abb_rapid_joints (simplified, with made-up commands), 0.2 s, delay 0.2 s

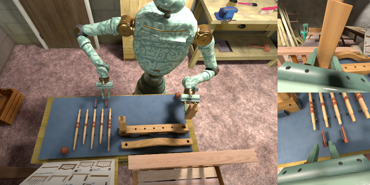R joints 6 80 -40 128 38 -50 69, 382 -345 77, 56 11 -82, 20 -98 0, 33. L joints 9 36 -33 131 -11 -70 72, 494 222 218, 98 5 -20, 2 -99 -14, 39. Torso joints 368. Base. Camera 885 -78 1064, -50 -3 -86, -13 99 4
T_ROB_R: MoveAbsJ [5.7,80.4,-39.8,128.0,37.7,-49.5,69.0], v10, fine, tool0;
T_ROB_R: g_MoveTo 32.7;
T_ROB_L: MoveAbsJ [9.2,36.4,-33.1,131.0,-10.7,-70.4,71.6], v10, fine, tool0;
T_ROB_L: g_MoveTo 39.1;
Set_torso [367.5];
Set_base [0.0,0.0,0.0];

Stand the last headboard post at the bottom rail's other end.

T_ROB_R: MoveAbsJ [5.6,80.5,-39.8,128.1,37.6,-49.5,69.1], v10, fine, tool0;
T_ROB_L: MoveAbsJ [11.6,27.1,-32.6,119.8,-25.9,-66.4,82.6], v300, fine, tool0;
T_ROB_L: g_MoveTo 29.1;
Set_base [0.0,-0.2,0.0];
